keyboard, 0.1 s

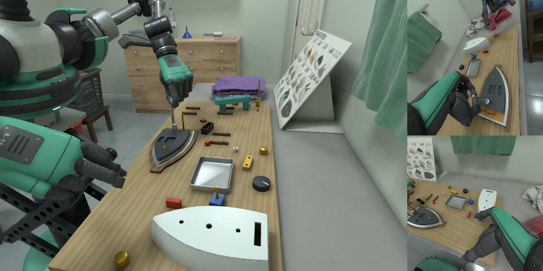R -193 210 293, -4 80 59, 96 20 -19, 96, tips 15 -9 124, 23 102 126, 7 103 125, -10 40 66, -21 39 60. L -93 240 612, 0 100 0, -45 0 89, 0, tips 18 -38 106, 19 -53 108, 6 -43 64, -10 -41 57, -22 -41 52. Base. Camera 364, -2 48 88, 100 4 0

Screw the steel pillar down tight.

L> f1 s1 e9
